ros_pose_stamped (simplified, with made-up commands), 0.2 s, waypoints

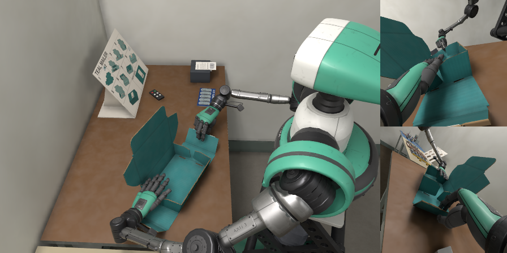R 426 -180 48, 12 43 -89, 25 86 45, 13, tips 15 31 125, 24 58 126, 6 61 126, -10 40 66, -21 39 59. L 465 173 10, -14 -50 -85, -5 86 -50, 28, tips 56 -104 75, 27 -140 101, 4 -153 102, -18 -145 98, -40 -123 85. Base. Camera 107 677 1028, 29 -65 -71, -92 -39 -2
right_pose: {position: {x: 0.4264, y: -0.1795, z: 0.0479}, orientation: {x: 0.136, y: 0.963, z: 0.229, w: 0.029}}
right_gripper: {position: 0.0134}
right_thumb: {thumb_x: 0.0154, thumb_y: 0.0312, thumb_z: 0.1246}
right_index: {index_x: 0.0236, index_y: 0.0579, index_z: 0.1258}
right_middle: {middle_x: 0.0065, middle_y: 0.0613, middle_z: 0.1256}
right_ring: {ring_x: -0.0103, ring_y: 0.0404, ring_z: 0.0659}
right_little: {little_x: -0.0209, little_y: 0.0388, little_z: 0.0593}
left_pose: {position: {x: 0.4654, y: 0.1733, z: 0.0103}, orientation: {x: 0.007, y: -0.962, z: 0.261, w: 0.075}}
left_gripper: {position: 0.0281}
left_thumb: {thumb_x: 0.0557, thumb_y: -0.1037, thumb_z: 0.0748}
left_index: {index_x: 0.0266, index_y: -0.1405, index_z: 0.1008}
left_middle: {middle_x: 0.0042, middle_y: -0.1531, middle_z: 0.1020}
left_ring: {ring_x: -0.0182, ring_y: -0.1447, ring_z: 0.0979}
left_little: {little_x: -0.0404, little_y: -0.1230, little_z: 0.0851}
base: {forward: 0.0000, left: 0.0000, turn_left: 0.000}

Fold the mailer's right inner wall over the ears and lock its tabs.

right_pose: {position: {x: 0.4276, y: -0.1792, z: 0.0472}, orientation: {x: 0.136, y: 0.963, z: 0.229, w: 0.028}}
right_gripper: {position: 0.0041}
right_thumb: {thumb_x: 0.0154, thumb_y: 0.0363, thumb_z: 0.1246}
right_index: {index_x: 0.0236, index_y: 0.0524, index_z: 0.1256}
right_middle: {middle_x: 0.0065, middle_y: 0.0553, middle_z: 0.1256}
right_ring: {ring_x: -0.0102, ring_y: 0.0404, ring_z: 0.0656}
right_little: {little_x: -0.0213, little_y: 0.0388, little_z: 0.0593}
left_pose: {position: {x: 0.4631, y: 0.1739, z: 0.0018}, orientation: {x: 0.014, y: -0.962, z: 0.254, w: 0.093}}
left_gripper: {position: 0.0283}
left_thumb: {thumb_x: 0.0549, thumb_y: -0.1038, thumb_z: 0.0745}
left_index: {index_x: 0.0272, index_y: -0.1437, index_z: 0.0965}
left_middle: {middle_x: 0.0041, middle_y: -0.1529, middle_z: 0.1022}
left_ring: {ring_x: -0.0180, ring_y: -0.1443, ring_z: 0.0980}
left_little: {little_x: -0.0421, little_y: -0.1190, little_z: 0.0894}
base: {forward: 0.0000, left: 0.0002, turn_left: -0.001}
